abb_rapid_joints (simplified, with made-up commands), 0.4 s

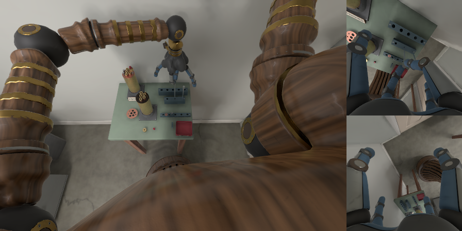R joints 30 107 84 117 72 87 -57, 108 -751 427, 0 0 -100, 0 100 0, 195, tips 0 -110 179, 109 0 179, 0 109 179, -109 0 179. L joints -1 90 -98 91 -90 82 52, 558 -223 240, 0 0 -100, 76 -64 -1, 6, tips 0 13 178, 116 0 177, -1 -13 178, -116 0 177. Torso joints 466. Base. Camera 94 -28 828, 39 -16 -91, -37 -93 0
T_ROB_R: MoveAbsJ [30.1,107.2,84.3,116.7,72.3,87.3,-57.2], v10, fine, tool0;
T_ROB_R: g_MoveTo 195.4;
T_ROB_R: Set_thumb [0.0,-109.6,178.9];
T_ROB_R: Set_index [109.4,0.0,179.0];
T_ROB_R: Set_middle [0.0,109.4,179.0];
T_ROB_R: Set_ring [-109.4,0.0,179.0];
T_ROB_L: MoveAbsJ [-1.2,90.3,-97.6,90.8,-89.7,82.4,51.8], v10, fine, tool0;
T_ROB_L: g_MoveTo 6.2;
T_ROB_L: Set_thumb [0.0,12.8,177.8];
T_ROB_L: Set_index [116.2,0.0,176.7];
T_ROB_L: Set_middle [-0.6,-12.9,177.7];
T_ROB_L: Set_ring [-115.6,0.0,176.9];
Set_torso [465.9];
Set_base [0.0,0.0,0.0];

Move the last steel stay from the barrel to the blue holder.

T_ROB_L: MoveAbsJ [-1.2,90.0,-98.0,90.6,-90.1,82.0,51.6], v20, fine, tool0;
T_ROB_L: g_MoveTo 0.0;
T_ROB_L: Set_thumb [1.0,-2.2,168.6];
T_ROB_L: Set_index [115.9,0.0,176.8];
T_ROB_L: Set_middle [-2.0,9.1,163.7];
T_ROB_L: Set_ring [-116.2,0.0,176.5];
Set_base [0.0,-0.1,0.0];
